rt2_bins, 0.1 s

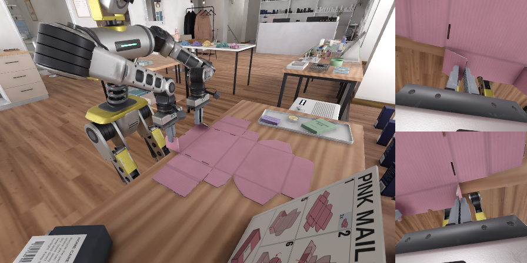R 327 -68 840, 1 3 -100, -6 -100 -3, 2. L 338 121 832, 1 -2 -100, -7 -100 2, 14. Base. Camera 726 -516 1231, -45 72 -52, 86 51 -3

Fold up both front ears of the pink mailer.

0 128 129 128 128 128 128 207 128 133 129 128 128 128 255 128 128 128
